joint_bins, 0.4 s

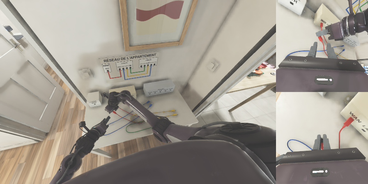R joints 26 -6 -28 67 -47 -70 35, 531 70 63, 18 25 -95, 66 -75 -7, 7. L joints -24 35 -22 120 -4 -22 63, 436 106 124, 75 -44 -50, -9 -81 57, 30. Torso joints 855. Base. Head -18 51. Camera 127 -21 740, 60 -20 -78, -31 -95 0

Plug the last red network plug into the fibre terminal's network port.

74 135 172 187 121 166 153 0 122 124 124 121 130 155 126 70 128 128 128 128 128 128
